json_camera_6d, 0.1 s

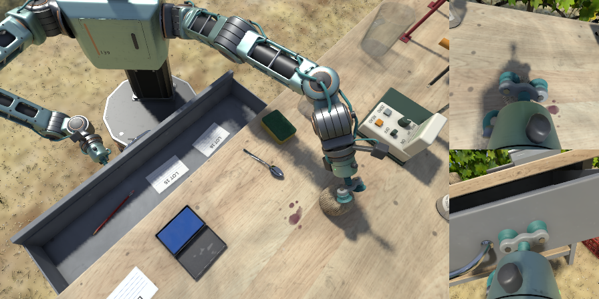R -357 72 832, 63 75 -22, -77 54 -34, 0. L 301 104 624, 38 87 32, -83 47 -28, 40. Camera 848, 6 -45 -89
{"right": {"position": [-0.357, 0.072, 0.832], "rotation": [0.138, -0.383, -0.913, -0.765, 0.544, -0.344], "gripper": 0.000}, "left": {"position": [0.301, 0.104, 0.624], "rotation": [0.399, 0.160, -0.903, -0.834, 0.474, -0.284], "gripper": 0.040}}

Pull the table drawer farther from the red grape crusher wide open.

{"right": {"position": [-0.394, 0.036, 0.845], "rotation": [0.125, -0.367, -0.922, -0.762, 0.560, -0.326], "gripper": 0.000}, "left": {"position": [0.307, 0.117, 0.624], "rotation": [0.397, 0.154, -0.905, -0.834, 0.472, -0.286], "gripper": 0.040}}
